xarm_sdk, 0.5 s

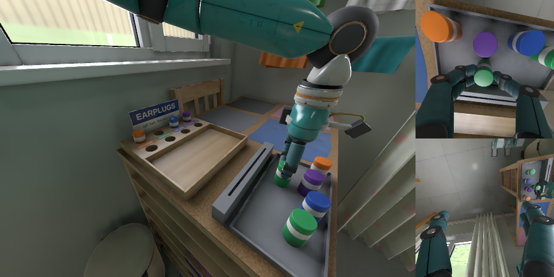R 428 -270 465, 0 0 -100, 0 100 0, 126, tips 0 -75 146, 12 74 147, -12 74 147. L 462 106 59, 0 0 -100, -97 -23 0, 27, tips 0 22 145, 12 -21 146, -12 -22 146. Base. Head 46 31. Camera 171 64 278, 59 61 -52, 72 -70 0
right.set_servo_cartesian([428.4, -269.8, 464.8, 180.0, 0.1, -179.9])
right.set_gripper_position(850)
right.move_thumb(0.0, -74.9, 145.6)
right.move_index(11.5, 73.6, 146.7)
right.move_middle(-11.5, 73.6, 146.7)
left.set_servo_cartesian([462.4, 106.0, 58.7, 179.8, -0.1, -77.0])
left.set_gripper_position(179)
left.move_thumb(0.0, 22.2, 145.1)
left.move_index(11.5, -21.1, 146.2)
left.move_middle(-11.5, -21.9, 146.4)
base.move(0.0, 0.0, 0.0)
head.move(45.8, 31.5)

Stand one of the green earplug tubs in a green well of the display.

right.set_servo_cartesian([428.7, -269.5, 464.8, 180.0, 0.1, -179.9])
left.set_servo_cartesian([460.4, 113.8, 105.1, 179.8, -0.1, -77.0])
left.set_gripper_position(80)
left.move_thumb(0.0, 15.5, 142.9)
left.move_index(11.5, -16.1, 145.2)
left.move_middle(-11.5, -14.9, 145.4)
base.move(0.0, 0.1, 0.0)
